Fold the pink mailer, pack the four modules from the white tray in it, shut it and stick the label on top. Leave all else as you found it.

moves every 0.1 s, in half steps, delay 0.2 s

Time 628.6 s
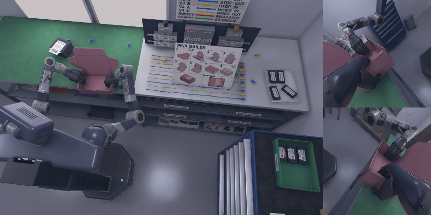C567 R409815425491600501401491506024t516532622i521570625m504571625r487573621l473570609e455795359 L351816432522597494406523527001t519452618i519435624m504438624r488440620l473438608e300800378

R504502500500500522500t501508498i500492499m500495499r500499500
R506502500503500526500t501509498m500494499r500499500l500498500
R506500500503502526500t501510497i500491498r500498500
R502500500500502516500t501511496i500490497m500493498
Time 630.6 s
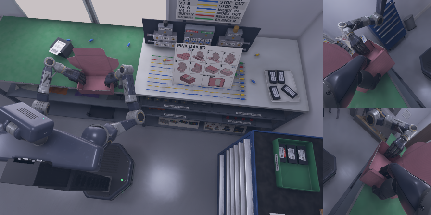C567 R409814425491600501401491507017t516534622i521566624m504566625r488567621l472568609e455795359 L351816432522597494406523527001t519452618i519435624m504438624r488440620l473438608e300800378

Rt504532484i499483494m501491497r500495499
Rt504532483i499483494m501490496r500495498l500499500
Rt504530485r500495498l500498500
Ri500486495m500493498r500497499l500497500
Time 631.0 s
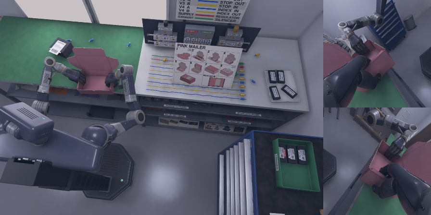C567 R410815425491600501401491507009t516538622i521561623m504563624r487564621l472565609e456795358 L351816432522597494406523527001t519452618i519435624m504438624r488440620l473438608e300800378

hold
Rt504528485
Rl501497499
Ri499487495
hold
R494500500500498502500
R496500500500500512500l500499500
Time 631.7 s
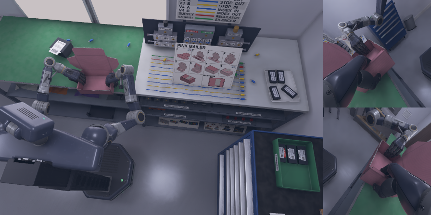C567 R410815425492600501401491507004t516540622i521558623m504559624r487561620l472562609e456795358 L351816432522597494407523527001t519452618i519435624m504438624r488440620l473438608e300800378

R496500500502500524500
R498502500503500528500
R498502500503500528500
Rl501497499
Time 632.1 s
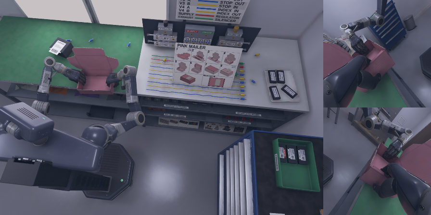C567 R410815425481598501402481506004t516540622i521559623m504560624r487561620l472563609e455797357 L351816432522597494407523527001t519452618i519435624m504438624r488440620l473438608e300800378

R494498502500502508500
R494498502
Rt503528485l500498500
R494500502
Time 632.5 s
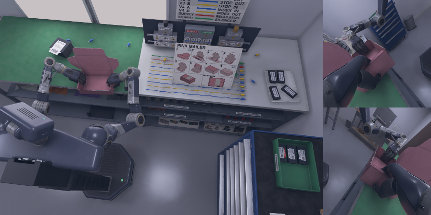C567 R410815425472596501404472505004t516540622i521559624m504559624r487561620l473564609e455798356 L351816432522597494407523527001t519452618i519435624m504438624r488440620l473438608e300800378

R492510502500502502500
R492518502500502500500m500493496
R492520502l500497499
R492526502500504500500
R492530502498504498500t504528485i500486494m500494497
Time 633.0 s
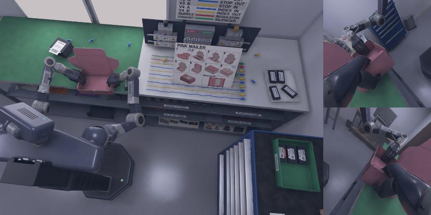C567 R411816425473596502404473505003t516541621i521559624m504559624r487561620l472564609e455798356 L351816432522597494406523527001t519453618i519435624m504438624r488440620l473438608e300800378

R490534502l501498500
R490540502496502498500
R490544502496502498500
hold
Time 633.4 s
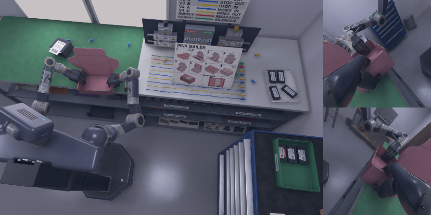C567 R411816425475597503403474505003t516542621i522559624m504560624r487562620l472564609e454799355 L351816432522597494406523527001t519453618i519435624m504438624r488440620l473438608e300800378

hold
R492530508494492500500 L504518494498498498500
R494516514494480502500 L506508492498494496500
R494502520496478504500 L506498492496494492500
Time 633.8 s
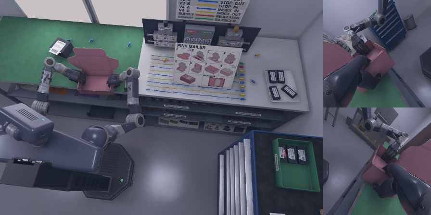C567 R411816425475597504403475505003t517543620i522560624m504561623r487562621l472565609e454799355 L351816432522597494406523527001t518453618i519435624m504438624r488440620l473438608e300800378

R494492518498480504500 L506492494498494492500
R488490504498490504500 L500490498500500494500t501478488r500501500
R480490492500500504500 L492492502500506496500
R474494489500506502500 L488494504500508496500
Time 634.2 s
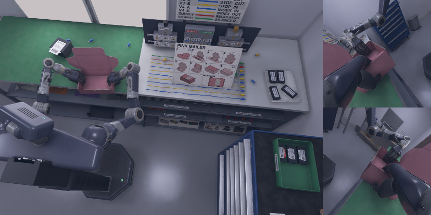C567 R411816428474596498404474490003t518543620i522561624m504560624r487561620l473563609e453793363 L351815432525597494406526521001t519454619i519436624m504439624r488440620l473438608e300802376

R474498491500508502500 L488496506500508496500
L494498504500506496500t501477487i501518494m500504498r500501500
hold
hold
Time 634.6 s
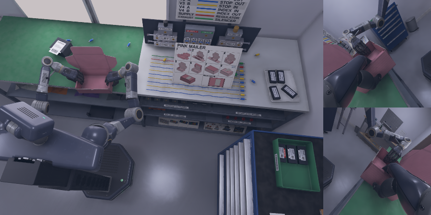C567 R408814427473596498404473493003t518542620i522561624m504560624r487560620l473562609e453794362 L348814433525596492407526525001t519454619i519436624m504439624r488441620l473438608e299800378

R492500496
B501499500
B504493504
B511483512
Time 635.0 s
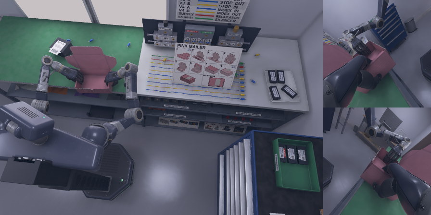C567 R407814427473596498404473494003t518542620i522561624m504560624r487560620l473562609e452794362 L348814433525596492407526526002t520455620i521436625m504439624r488441620l473438608e299799379

B519471520
R502504502 B525461526
B530454530
Lt499476486r500501500 B533451533
